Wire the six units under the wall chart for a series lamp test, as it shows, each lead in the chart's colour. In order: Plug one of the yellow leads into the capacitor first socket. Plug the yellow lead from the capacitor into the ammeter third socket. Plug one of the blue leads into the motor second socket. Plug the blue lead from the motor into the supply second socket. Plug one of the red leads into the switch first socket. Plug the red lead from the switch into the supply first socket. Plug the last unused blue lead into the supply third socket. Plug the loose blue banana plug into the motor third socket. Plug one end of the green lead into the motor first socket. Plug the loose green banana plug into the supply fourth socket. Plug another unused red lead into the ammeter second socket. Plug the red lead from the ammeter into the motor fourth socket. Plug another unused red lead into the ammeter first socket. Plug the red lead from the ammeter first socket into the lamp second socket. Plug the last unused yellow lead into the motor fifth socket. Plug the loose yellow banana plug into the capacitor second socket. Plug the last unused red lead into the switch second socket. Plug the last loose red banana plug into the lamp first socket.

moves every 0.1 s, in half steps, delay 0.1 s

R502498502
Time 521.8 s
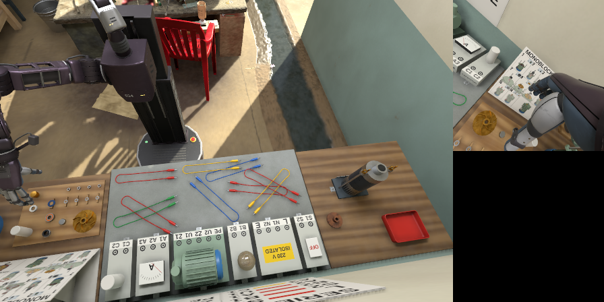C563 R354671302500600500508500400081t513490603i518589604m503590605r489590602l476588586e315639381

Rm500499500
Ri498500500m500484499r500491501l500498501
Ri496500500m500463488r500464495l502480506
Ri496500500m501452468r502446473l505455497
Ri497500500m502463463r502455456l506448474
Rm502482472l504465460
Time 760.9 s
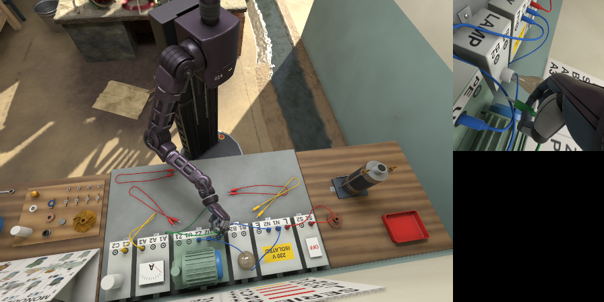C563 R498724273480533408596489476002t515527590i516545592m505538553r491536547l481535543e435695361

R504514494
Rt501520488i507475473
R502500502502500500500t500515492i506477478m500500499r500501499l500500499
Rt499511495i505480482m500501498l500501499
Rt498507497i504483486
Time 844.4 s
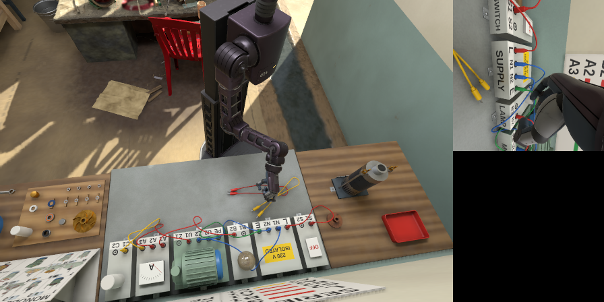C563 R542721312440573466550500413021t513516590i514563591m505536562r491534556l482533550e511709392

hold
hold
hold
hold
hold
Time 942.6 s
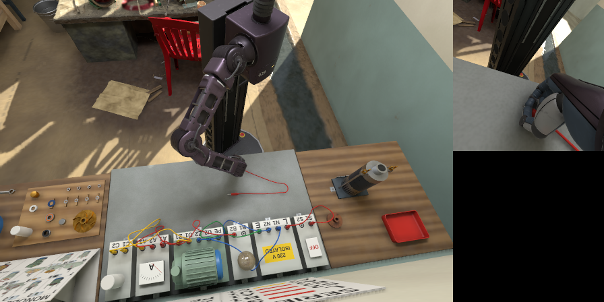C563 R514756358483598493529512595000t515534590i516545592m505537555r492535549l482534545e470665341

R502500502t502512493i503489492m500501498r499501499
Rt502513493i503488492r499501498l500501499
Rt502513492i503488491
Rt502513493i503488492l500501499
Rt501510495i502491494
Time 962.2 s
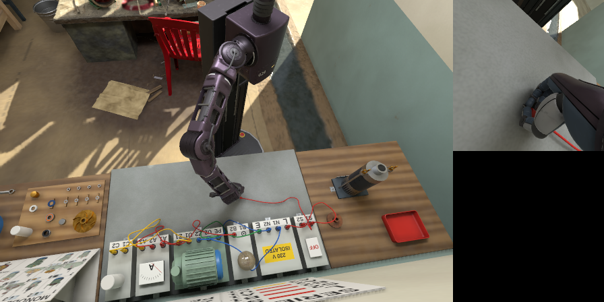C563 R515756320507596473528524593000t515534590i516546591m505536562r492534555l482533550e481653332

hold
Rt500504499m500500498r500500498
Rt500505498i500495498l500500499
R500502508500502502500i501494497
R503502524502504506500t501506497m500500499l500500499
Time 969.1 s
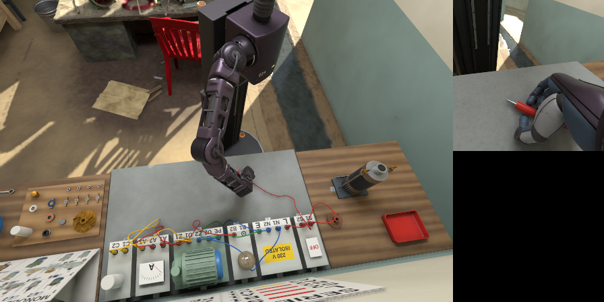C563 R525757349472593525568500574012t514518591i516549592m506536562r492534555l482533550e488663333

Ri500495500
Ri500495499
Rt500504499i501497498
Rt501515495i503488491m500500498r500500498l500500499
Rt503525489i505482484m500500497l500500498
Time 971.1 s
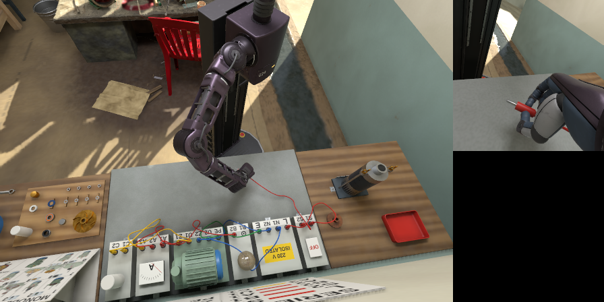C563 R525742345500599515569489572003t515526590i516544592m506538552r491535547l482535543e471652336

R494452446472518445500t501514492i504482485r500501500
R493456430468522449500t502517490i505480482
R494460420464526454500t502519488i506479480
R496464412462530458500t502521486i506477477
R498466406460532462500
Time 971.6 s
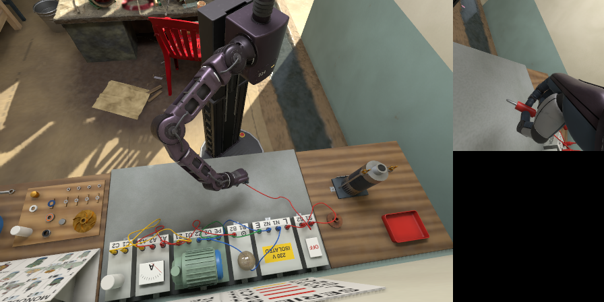C563 R524731325542589482575477562002t515526590i516544591m506538552r492536547l482535543e457645343

R500472404459536470500
R502478402459542476500
R504484402459546482500
R506488404459548488500
R508494408460552496500
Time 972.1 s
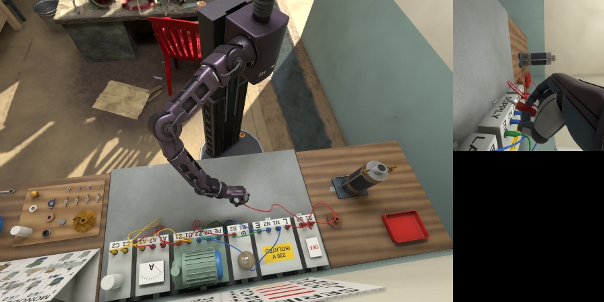C563 R524725298543565437590479539002t514527590i516545592m506538552r492536547l482535543e456647344

R508500416462554502500e514536499
R511506429464554510500e518550503
R511510437469556513500
R510518454475552517500
R510520466479548517500
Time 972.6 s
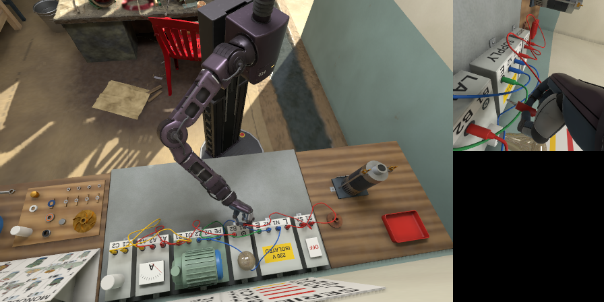C563 R524726279502544410600493498002t514527590i516545592m506538552r492536547l482535543e461660345

R509516478485536515500
R507510488490524510500
R506504496494512506500t502519488i506477478
Rt501514491i505480482m500500499r500501499l500500499
Rt501510494i504483486
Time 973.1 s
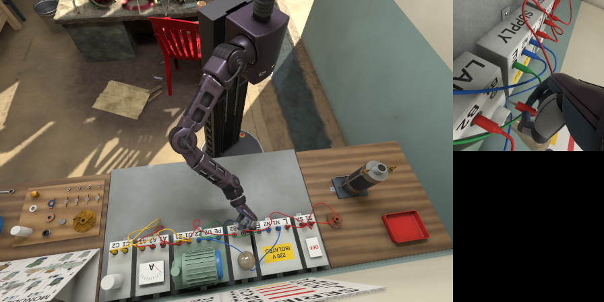C563 R525728275481536409598500479002t514527590i516545592m506538552r492536547l482535543e467666345

Rt500505496i503486489
hold
R502500502m500500501
hold
hold
R502508502500502498500
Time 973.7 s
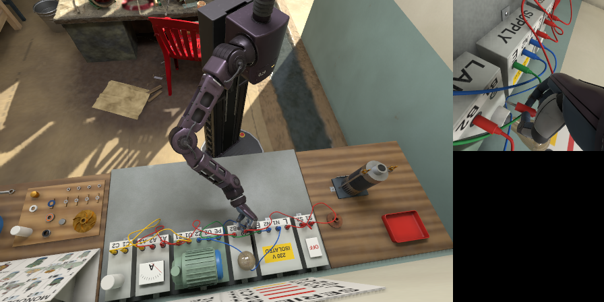C563 R525728275481536409598500479003t514526590i516544591m506538552r492537546l481535542e467666345

R502518502498504494500
R502522502498504492500
R502522502498504492500
R502518502
R500510502
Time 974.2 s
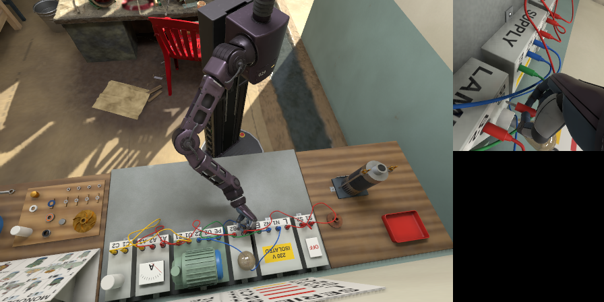C563 R525733275480536409597494477003t514526590i516544591m506538552r492537546l481535542e470672346

R500506502t502512494i503485491r500500501l500500501
R502506500
hold
Rt503516491i504482487
Rt504519489i505480484
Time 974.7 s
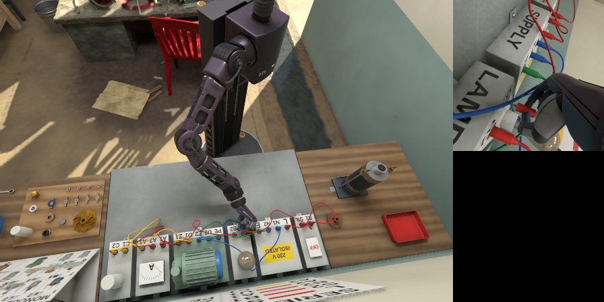C563 R525734275480535409597494476003t513526591i516544592m506538552r492537547l481535543e470672347

Rt504521487i505478481
Rt505524484i506477478
R500500502t505527481i507474474
R500496502
R502494500500500498500
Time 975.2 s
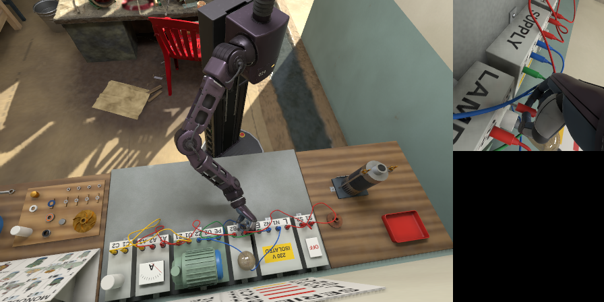C563 R525734275480536409597494476002t513527591i516544592m506538552r492537547l481535543e470672346

R504496496500502496500t505523484i506476478r500500499
Rt504519488i505478482m500500499r500500498l500500499
R502502500498500498500t503515492i504482487
R502504500t503514492i504483488r500500499
R502506500
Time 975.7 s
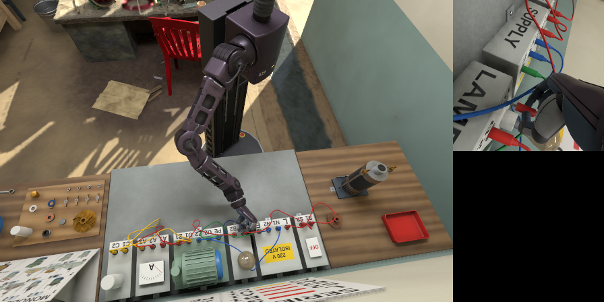C563 R525734274480536409597492476002t513526591i516544593m506538552r492537546l481535542e471673347

R502504500
hold
hold
R502504504
R500510504502500500500
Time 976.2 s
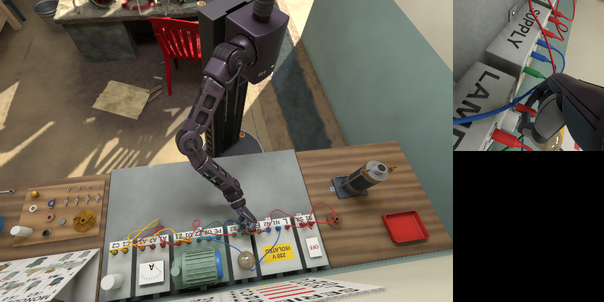C563 R525735274480535409597492476003t513526591i516544593m506538552r492537546l481535542e471673347

R500516504504500500500t503516491i504482486m500500501r500500501l501500501
R498520504506500500500t504519489i505480483
R496526504508500500500t505521487i506478481
R492526502508500498500t505524485i506476478
R492530502508500500500t507525483i507475476
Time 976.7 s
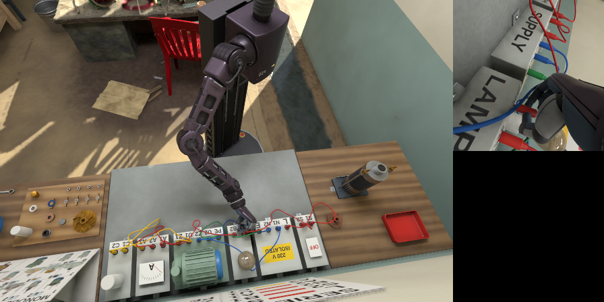C563 R525738275481539410597492476002t511527590i516544593m506538552r492537547l482535543e472674347

R492530502506500500500t508527481i508473473
R494522500
R496522502504500502500t508526482
hold
hold
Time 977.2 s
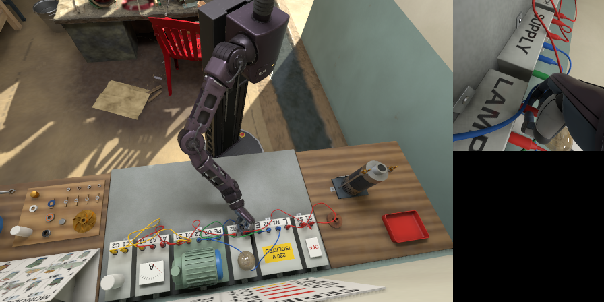C563 R524740275481541411596491475001t509529589i515546592m506538552r492537547l482535543e472675347

R496518500
R498512502502500502500t509522486i507474477m500500501r500499501l500500501
R502504502500500500500t506511495i503488490m500499504r500498502l501499503
R502500504t504494501i499508498m499499507r500499505l501498505
R502500504t504490500i498516499m499500506r500499505l501498506
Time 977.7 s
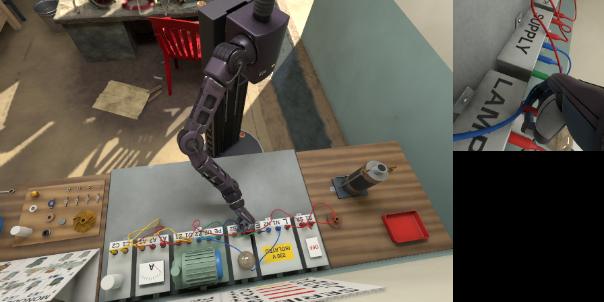C563 R524740275481542411596490475002t511528589i515547592m506537556r492535549l482534545e471675347

R504500506t504487501i498518499m500498504
R507496512i498516499m500499503l500499503
R507494520t500495501i499510499m500500503r500500502
R505494528t499499500l500500501
R507488530
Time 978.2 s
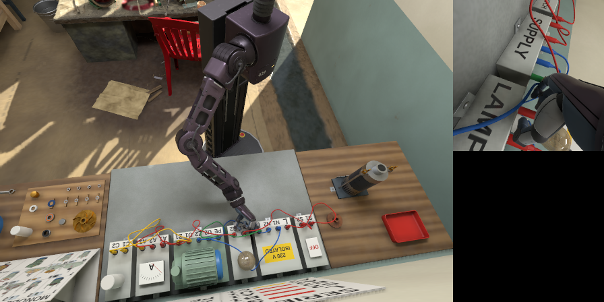C563 R525739279481542411596491475024t514516590i513568590m505537562r492535554l482533550e470674348

R507480528i500500501r500500501
R507474524i500496501
R505478518i500494501r500499501
R502486510
Ri500497500
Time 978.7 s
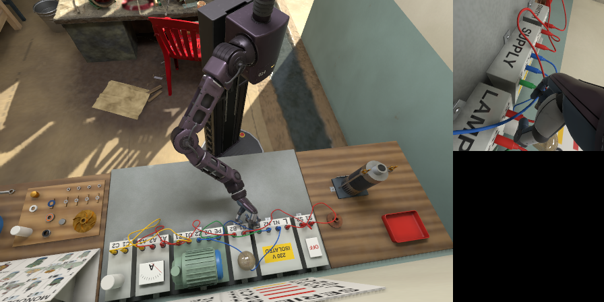C563 R527734284481542411596491475022t513516590i513564591m505537562r492534555l482533550e467671348

Ri500499500
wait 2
R502494510
R505486522
R506474542
R505462562
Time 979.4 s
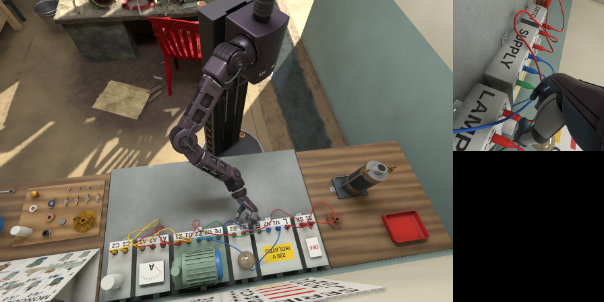C563 R527732287481542411596491475021t513516590i514563591m505537562r492534555l482533550e465669348

R495450578
R488444591
R482444593
R482448587
R485460565
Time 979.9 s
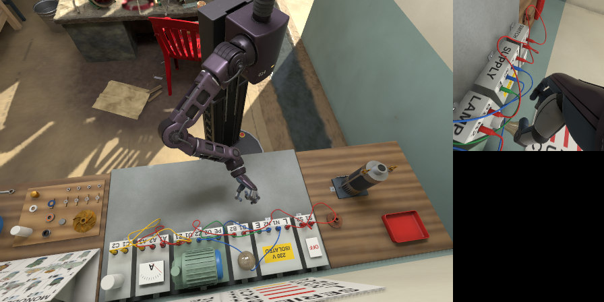C563 R524719308481542411596491475021t513516590i514563591m505537562r492534555l482533550e456659349

R492474542
R497488520
R500496506
hold
hold
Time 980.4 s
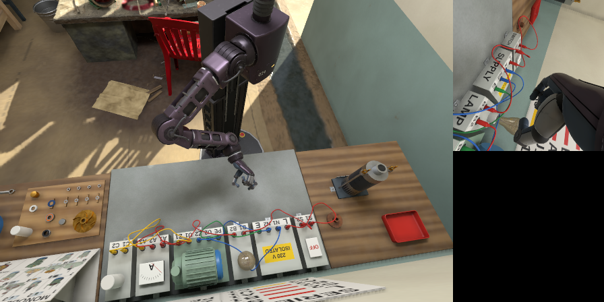C563 R522715315481542411596491475021t513516590i514563591m505537562r492534555l482533550e455657349

hold
hold
hold
hold
hold
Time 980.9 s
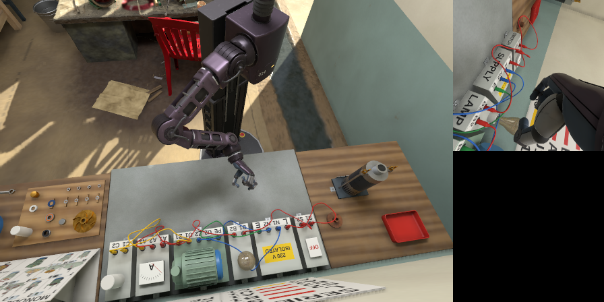C563 R522715315481542411596491475021t513516590i514563591m505537562r492534555l482533550e455657349

hold
hold
hold
hold
hold
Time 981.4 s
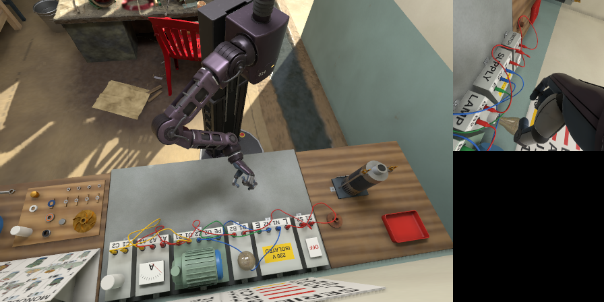C563 R522715315481542411596491475021t513516590i514563591m505537562r492534555l482533550e455657349

done
